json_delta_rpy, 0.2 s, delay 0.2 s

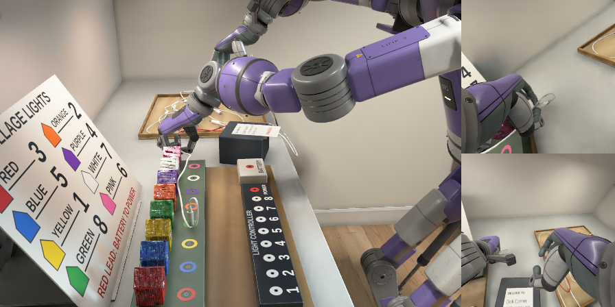R 513 -197 194, 11 35 -93, 81 -58 -12, 12, tips 17 28 107, 18 66 107, 6 43 74, -10 40 66. L 640 -88 33, 0 -5 -100, -100 3 0, 0, tips 17 -37 105, 19 -55 108, 6 -43 65, -10 -42 57. Base. Camera 545 893 465, -3 -92 -40, -100 4 -1

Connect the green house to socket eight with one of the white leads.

{"right": {"position": {"x": 11.3, "y": 49.0, "z": 7.8}, "rotation": {"roll": 13.0, "pitch": -0.4, "yaw": 0.0}, "grip": 0.13}, "left": {"position": {"x": -17.7, "y": 32.5, "z": 27.7}, "rotation": {"roll": -12.0, "pitch": -1.4, "yaw": 7.4}}}
